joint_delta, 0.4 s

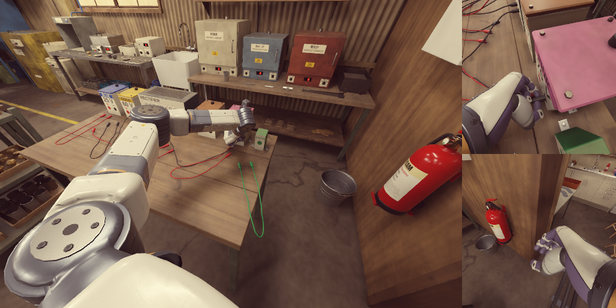R joints 113 66 -89 126 -115 95 -58, 521 -290 304, 43 28 -86, 55 -84 0, 22, tips 15 29 124, 21 65 126, 4 65 125, -12 66 122, -28 68 109. L joints 82 51 -96 76 -125 79 -24, 667 447 36, 54 -8 -84, 33 -90 30, 0, tips 13 -37 105, 18 -57 109, 6 -45 63, -10 -43 56, -22 -42 51. Torso joints 664. Base. Head 39 41. Camera 111 52 544, 59 47 -66, 62 -78 0

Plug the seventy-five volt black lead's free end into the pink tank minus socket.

R497495498493498497499499t500500500i500500500m500500500r500500500l500500500 L500491501482497491490501t508477484i506525481m500500500r500500500l500500500 B500500500
